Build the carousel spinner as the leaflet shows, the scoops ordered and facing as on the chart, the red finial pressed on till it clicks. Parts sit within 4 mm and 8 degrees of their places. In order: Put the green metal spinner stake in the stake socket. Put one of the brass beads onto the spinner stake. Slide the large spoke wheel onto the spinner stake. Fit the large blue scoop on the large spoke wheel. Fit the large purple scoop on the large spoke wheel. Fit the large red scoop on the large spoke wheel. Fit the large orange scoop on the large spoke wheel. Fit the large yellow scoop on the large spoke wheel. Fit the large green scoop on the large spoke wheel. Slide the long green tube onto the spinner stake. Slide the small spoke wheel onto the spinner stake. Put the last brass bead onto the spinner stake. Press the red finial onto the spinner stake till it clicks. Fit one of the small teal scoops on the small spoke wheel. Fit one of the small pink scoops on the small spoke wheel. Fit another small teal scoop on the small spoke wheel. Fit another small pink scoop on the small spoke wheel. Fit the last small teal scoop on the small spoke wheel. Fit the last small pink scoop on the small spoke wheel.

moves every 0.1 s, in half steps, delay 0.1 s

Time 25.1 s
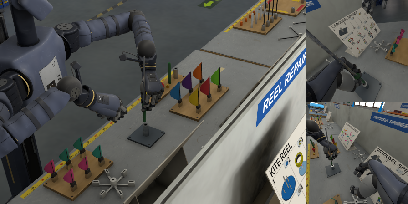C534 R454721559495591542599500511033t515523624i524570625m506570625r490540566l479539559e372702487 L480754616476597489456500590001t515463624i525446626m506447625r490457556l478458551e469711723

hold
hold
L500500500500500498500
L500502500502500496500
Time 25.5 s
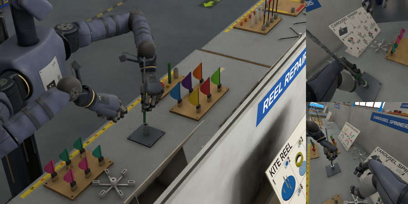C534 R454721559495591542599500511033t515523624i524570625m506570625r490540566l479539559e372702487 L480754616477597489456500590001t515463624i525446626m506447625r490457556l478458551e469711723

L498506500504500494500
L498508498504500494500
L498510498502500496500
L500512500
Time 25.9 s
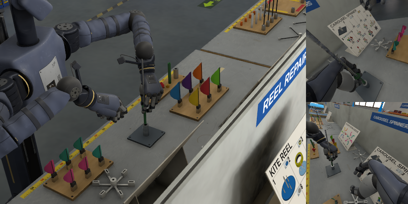C534 R454721559495591542599500511033t515523624i524570625m506570625r490540566l479539559e372702487 L480755616480598491456500590001t515463624i525446626m506447625r490457556l478458551e470711722

L500522502
L500536502
L500548500e500514496
L500552500
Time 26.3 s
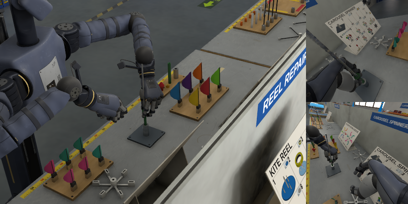C534 R454721559495591542599500511033t515523624i524570625m506570625r490540566l479539559e372702487 L480763616481598491456499590001t515463624i525446626m506448625r490457556l478458551e470714722

L500540500500500498500
L500524500
hold
hold
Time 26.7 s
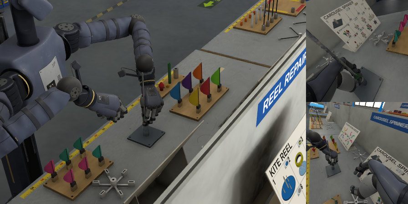C534 R454721559495591542599500511033t515523624i524570625m506570625r490540566l479539559e372702487 L480769616481598491456500590001t515463624i525446626m506448625r490457556l478458551e470716722

L500500500
Li497509497m500502499
Lt501490497i498507498
Lt500497499i499502499m500501500
Lt500501500i500499500m500499500
Lt500502500i500498500m500498500
Lt500503500i500497500m500496500
Lt500504500i500496500m500495500
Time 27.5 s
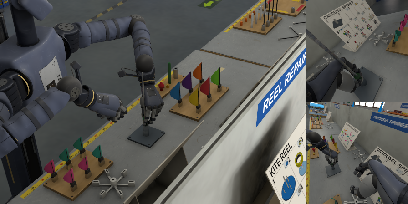C534 R454721559495591542599500511033t515523624i524570625m506570625r490540566l479539559e372702487 L480769616482598491456500590004t515464624i525444626m506447625r490457556l478458551e470716722

Lt500510500i500487499m500487500r500502503l501502502
Lt500507500i499490499r500503504l500501503
Lt500505500r500502507l501502505
Lm500497501l500501503
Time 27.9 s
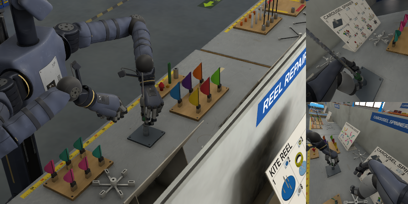C534 R454721559495591542599500511033t515523624i524570625m506570625r490540566l479539559e372702487 L480769616482598491456500590023t515472624i524434625m506435625r490459559l478459553e470716722

L502498502r500500504l501502503
L504494502r500500502l501501503
L508490504i500499500r500500502l501500503
L516478510i500501500r500500502l500500502
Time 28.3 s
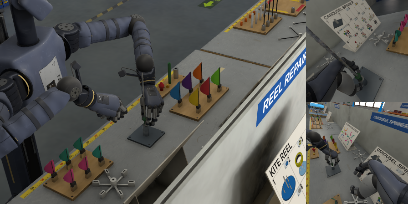C534 R454721559495591542599500511033t515523624i524570625m506570625r490540566l479539559e372702487 L480769616482598491456500590027t515474624i524432625m506432625r490460564l479461557e469716722

L524466520500502502500
L526458538500508502500l500500501
L525460558500514502500
L521470578498518502500
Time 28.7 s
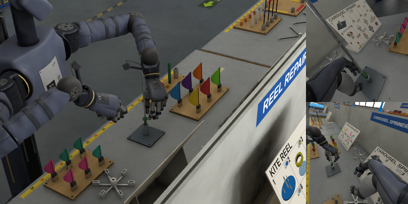C534 R454721559495591542599500511033t515523624i524570625m506570625r490540566l479539559e372702487 L485762621481598492458499591027t515474624i524433625m506432626r490460566l479461559e467713725

L517484590498520504500
L513498594500520504500
L511506594500520504500
L509512596500522504500
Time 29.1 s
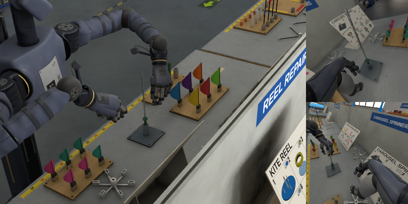C534 R454721559495591542599500511033t515523624i524570625m506570625r490540566l479539559e372702487 L489758639478597494471500596026t515474624i524433625m506432626r490460566l479461560e458712736

L507516602500524504500
L507520602500524504500
L505522600500522504500
L503526596500522504500
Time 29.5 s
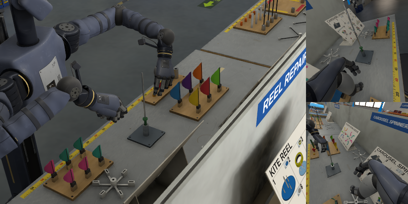C534 R454721559495591542599500511033t515523624i524570625m506570625r490540566l479539559e372702487 L491761661474597497487500599026t515474624i524433625m506432625r490460566l479461560e449712744

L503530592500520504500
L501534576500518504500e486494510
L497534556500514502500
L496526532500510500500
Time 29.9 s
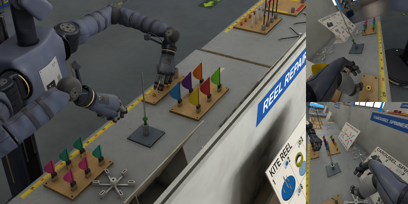C534 R454721559495591542599500511033t515523624i524570625m506570625r490540566l479539559e372702487 L491768680471596500502500600026t515474624i524433625m506432625r490460566l479461560e444711747

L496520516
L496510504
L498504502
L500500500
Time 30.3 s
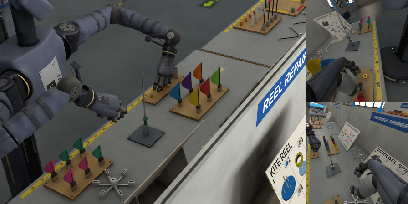C534 R454721559495591542599500511033t515523624i524570625m506570625r490540566l479539559e372702487 L491772685471596501506501600026t515474624i524433625m506432625r490460566l479461560e443711747

hold
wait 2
L498498496500502500500
L494496492500506500500
L488494486500510500500
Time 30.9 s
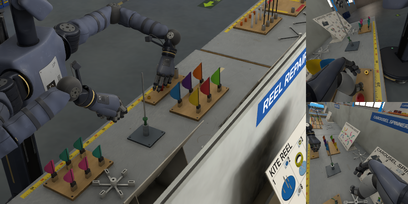C534 R454721559495591542599500511033t515523624i524570625m506570625r490540566l479539559e372702487 L490772685471596502507500600026t515474624i524433625m506432625r490460566l479461560e443712747

L482492480500512500500
L478496478500514500500
L480502480500514500500
L486506488
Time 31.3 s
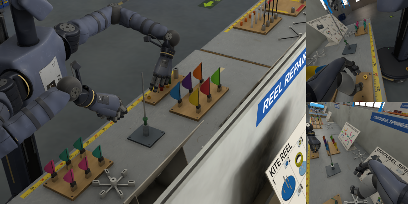C534 R454721559495591542599500511033t515523624i524570625m506570625r490540566l479539559e372702487 L487771681472596504515500599026t515474624i524433625m506432625r490460566l479461560e445712747

L492508496500504502500
hold
L500502500500500500500
hold
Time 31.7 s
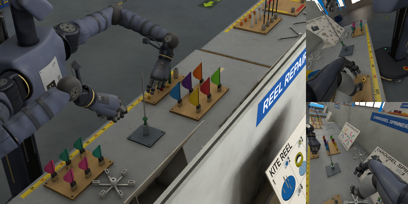C534 R454721559495591542599500511033t515523624i524570625m506570625r490540566l479539559e372702487 L485772680471596505520500598026t515474624i524433625m506432625r490460566l479461560e445712746

hold
L496510500
L492522500
L488534502
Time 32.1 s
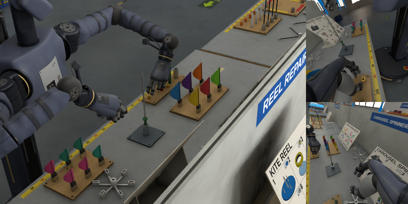C534 R454721559495591542599500511033t515523624i524570625m506570625r490540566l479539559e372702487 L484774680471596505519500598026t515474624i524433625m506432625r490460566l479461560e445712746

L486538502
L490530502
L494518502
L498508500
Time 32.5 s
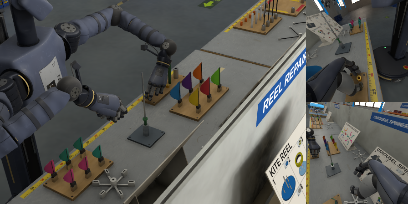C534 R454721559495591542599500511033t515523624i524570625m506570625r490540566l479539559e372702487 L482780680471596505519500598026t515474624i524433625m506432625r490460566l479461560e444714746

hold
Lm501500500
Lt500497500i500503500m501503500
Lt500496500i500504500m500504500
Lt500496500
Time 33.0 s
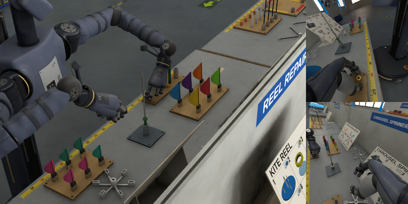C534 R454721559495591542599500511033t515523624i524570625m506570625r490540566l479539559e372702487 L482781680471596505519501598023t515473624i524435625m507434625r490460566l479461560e444714747

Lt500496500i500504500m500504500
Lt500497500i500504500m500504500
Lt500497500i500504500
Lt500496500i500504500m500504501
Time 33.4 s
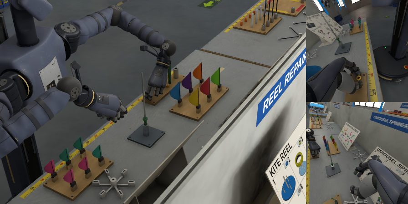C534 R454721559495591542599500511033t515523624i524570625m506570625r490540566l479539559e372702487 L482781680471596505519501598014t515468624i524440625m507439625r490460566l479461560e444714747

Li500504500
Lt500498500i500505500m500504501
Li500501500m500501500
Lt500494498i499501499m499502499r500500498l500499498
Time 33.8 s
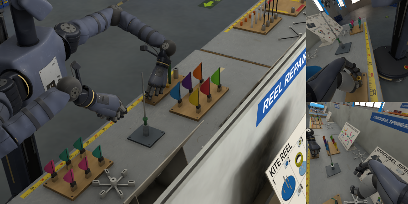C534 R454721559495591542599500511033t515523624i524570625m506570625r490540566l479539559e372702487 L482781680472596505519501598010t515467625i524443626m507441626r490460566l479461560e444714747

Lr500500497l501500497
Lt501493498i499503499m500503499r500500497l501500497
Lr500500497l501500498
Lt500495499r500500497l500500498
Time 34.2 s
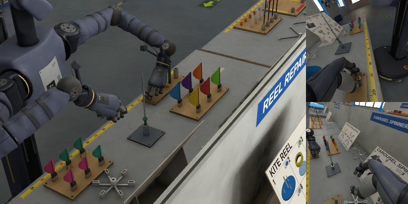C534 R454721559495591542599500511033t515523624i524570625m506570625r490540566l479539559e372702487 L482781680471596505519501598008t515465624i524442625m506441625r490460563l479461557e444714747

Lr500500497l500499498
hold
L500502502
L500496502t500494498r500499499l500499499
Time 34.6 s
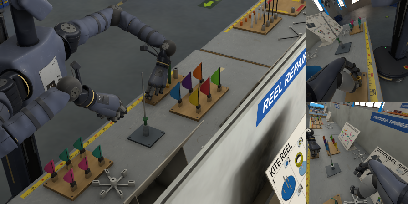C534 R454721559495591542599500511033t515523624i524570625m506570625r490540566l479539559e372702487 L482781680472596505519501598009t515466624i524443625m507442625r490460560l479460555e444714747

L500486500
L500466492500496500500t500495499r500499499
L500448480500490500500t500496499
L500432462500484500500l500501501
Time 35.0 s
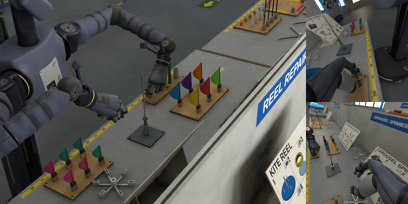C534 R454721559495591542599500511033t515523624i524570625m506570625r490540566l479539559e372702487 L482776679471596505517500599009t515466624i524443625m507441625r490459559l478459554e444713747

L497422450500480500500r500500501
L497422444500478500500
L499424440500476500500
L499426438500476500500
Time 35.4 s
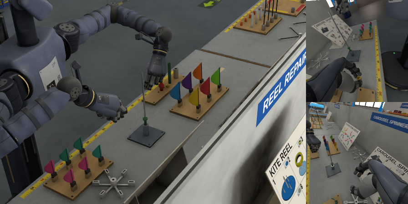C534 R454721559495591542599500511033t515523624i524570625m506570625r490540566l479539559e372702487 L481760668471596501502500600009t515466624i524443625m507442625r490459560l478460555e443711747

L497428440500478500500
L497426438498478500500e526484486
L499424434498476500500e530480482
L499426434500476500500
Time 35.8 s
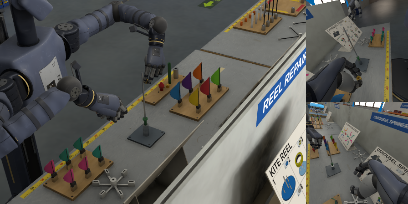C534 R454721559495591542599500511033t515523624i524570625m506570625r490540566l479539559e372702487 L481743654472596495485500599009t515466624i524443625m507442625r490459560l478460555e447708745

L497430436500478502500
L497430436498478500500
L497430436498478500500
L497430436500476500500
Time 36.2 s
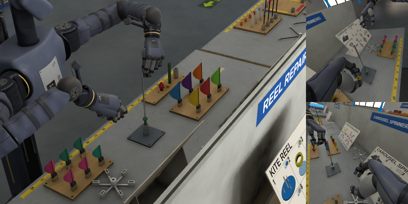C534 R454721559495591542599500511033t515523624i524570625m506570625r490540566l479539559e372702487 L481728640473596491469500595009t515466624i524443625m507442625r490459560l478460555e455704739

L499432436500476500500e540462458
L497434434500478500500e537454454
L497438436500478500500e537458448
L497452440498480500500e531466452
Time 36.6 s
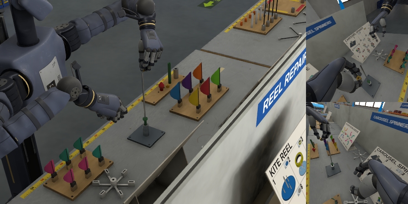C534 R454721559495591542599500511033t515523624i524570625m506570625r490540566l479539559e372702487 L480713626475596486453500588009t515466624i524443625m507442625r490459560l478460555e464696729

L497470450498484500500e524474460
L500488468500490500500e514482474
L500502486
L500504496
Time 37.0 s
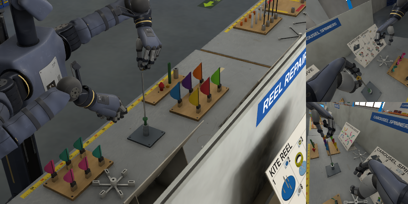C534 R454721559495591542599500511033t515523624i524570625m506570625r490540566l479539559e372702487 L480708616476596484444500583009t515466624i524443625m507442625r490459560l478460555e470690720

hold
hold
hold
L500502500498500498500
L498504500
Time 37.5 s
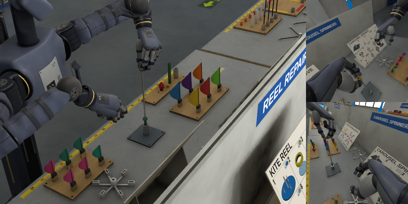C534 R454721559495591542599500511033t515523624i524570625m506570625r490540566l479539559e372702487 L480709616476596483444501583009t515466624i524443625m507442625r490459560l478460555e470690720

L498506500498500496500
L498508500498500496500
L498512500498500496500
L500518500
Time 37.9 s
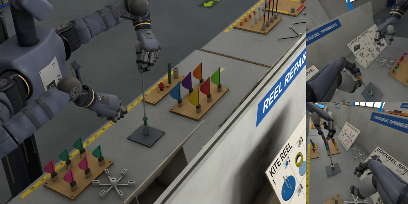C534 R454721559495591542599500511033t515523624i524570625m506570625r490540566l479539559e372702487 L479710616479596482444503583009t515466624i524443625m507442625r490459560l478460555e469691721

L500534500
L500552500
L500570500
L500582500498500502500
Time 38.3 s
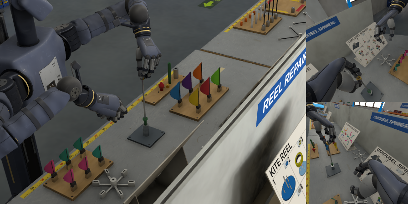C534 R454721559495591542599500511033t515523624i524570625m506570625r490540566l479539559e372702487 L479719616479596482444504583009t515466624i524443625m507442625r490459560l478460555e469695722

L500584500
L500580500e494524512
L500578500e496526508
L500576500e498530504
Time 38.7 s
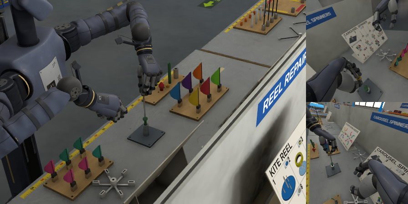C534 R454721559495591542599500511033t515523624i524570625m506570625r490540566l479539559e372702487 L480737616478596481444504583009t515466624i524443625m507442625r490459560l478460555e468702725

L500578500e498530504
L500578502
L500572502
L500562500498500502500
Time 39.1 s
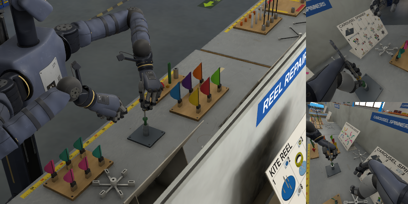C534 R454721559495591542599500511033t515523624i524570625m506570625r490540566l479539559e372702487 L480754616478596481445504583009t515466624i524443625m507442625r490459560l478460555e468709726

L500542500i500502500
L500522500
L500508500
hold
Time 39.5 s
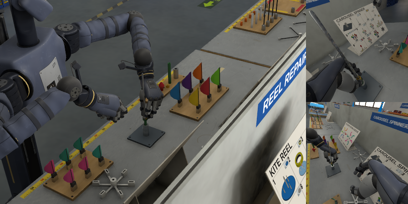C534 R454721559495591542599500511033t515523624i524570625m506570625r490540566l479539559e372702487 L480762616477595480445504583009t515466624i524443626m507442625r490459560l478460555e467713726

hold
Lt500498499i500501499m500501499
Lt500501500i499500500m500501500
Lt500501500i500498500m500498500
Lt500502500i500497500m500497500
Lt500504500i500496500m500495500
Lt500508500i500490500m500492500r500500501l500500501
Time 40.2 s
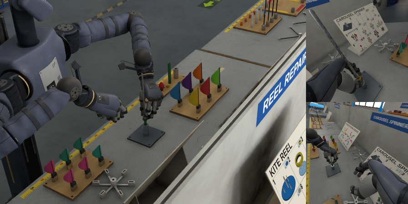C534 R454721559495591542599500511033t515523624i524570625m506570625r490540566l479539559e372702487 L480762616477595480445504583012t515467624i524441626m507440625r490459560l478460555e467713726

Li500491500m500493500r500501503l500500502
Lm500495500l500500503
Lr500501503
hold
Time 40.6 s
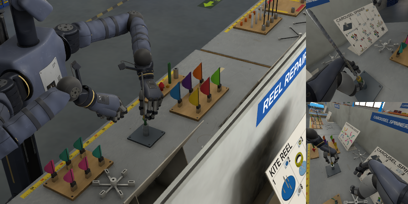C534 R454721559495591542599500511033t515523624i524570625m506570625r490540566l479539559e372702487 L480762616477595480445504583028t515475624i524431626m507432625r490460563l478460557e467713726

L502496502r500500502l501500501
L504494504
L510486508t500502500i500498500m500498500
L518478514500498500500r500500501l500501501
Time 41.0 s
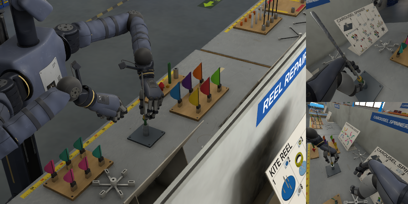C534 R454721559495591542599500511033t515523624i524570625m506570625r490540566l479539559e372702487 L480761616477595480445504583029t515475624i524431626m507431625r490460565l479460558e467713726

L530470514500494500500
L542464508500488500500
L556466493500480500500
L572474479500472502500e524484470
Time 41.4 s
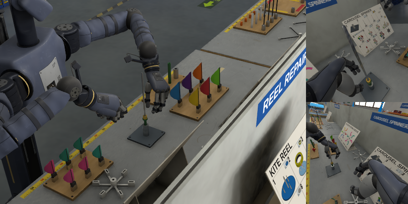C534 R454721559495591542599500511033t515523624i524570625m506570625r490540566l479539559e372702487 L488754618479595479439504579033t515477624i524429626m507429625r490460566l479461559e466710727

L582484469500468502500e532484456
L584494465500468502500
L582502463498468500500
L584506461498468500500
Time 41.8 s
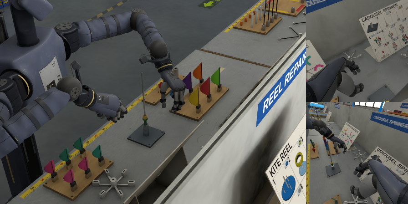C534 R454721559495591542599500511033t515523624i524570625m506570625r490540566l479539559e372702487 L505751611482595474423503563033t515477624i524429626m507429625r490460566l478461559e472708719

L586510459500466500500
L584512457500466500500
L584516455498466500500e527506428
L586522455498464502500e525504422
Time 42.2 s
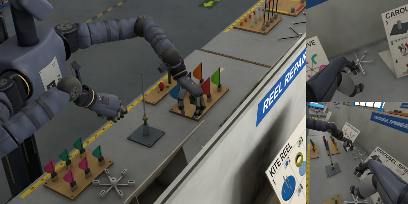C534 R454721559495591542599500511033t515523624i524570625m506570625r490540566l479539559e372702487 L523753602488595470410502543033t515477624i524429626m507429625r490460566l478461559e479710705

L586526455500464502500e521510416
L582528455500466500500e517514412
L578532455498466500500e511514412
L574540459498466500500e507520406
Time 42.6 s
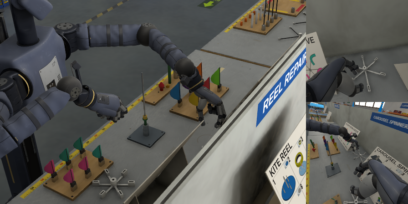C534 R454721559495591542599500511033t515523624i524570625m506570625r490540566l479539559e372701487 L542759592494594467402500518033t515477624i524429626m507429625r490460566l478461559e483711687

L564546461500468500500e499524408
L550552465500472500500e495524412
L534548474500480498500
L518532486500488498500
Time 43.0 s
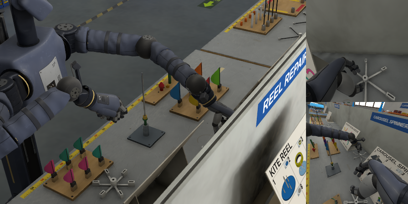C534 R454721559495591542599500511033t515523624i524570625m506570625r490540566l479539559e372702487 L554769584500594466400499497033t515477624i524429626m507429625r490460566l478461559e483716668

L506518494
hold
L500502500
hold
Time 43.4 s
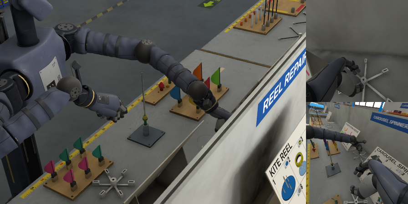C534 R454721559495591542599500511033t515523624i524570625m506570625r490540566l479539559e372702487 L556772582502594466400500493033t515477624i524429626m507429625r490460566l478461559e482718662

hold
L498510498
L498522494
L500536488
L500540486
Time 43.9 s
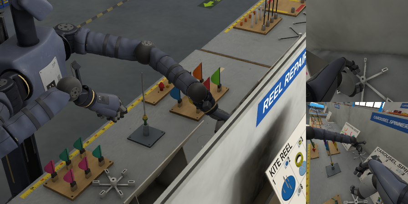C534 R454721559495591542599500511033t515523624i524570625m506570625r490540566l479539559e372702487 L556774582502594466400500493033t515477624i524429626m507429625r490460566l478461559e482719661

L500530490
L500518494
L500508498
hold
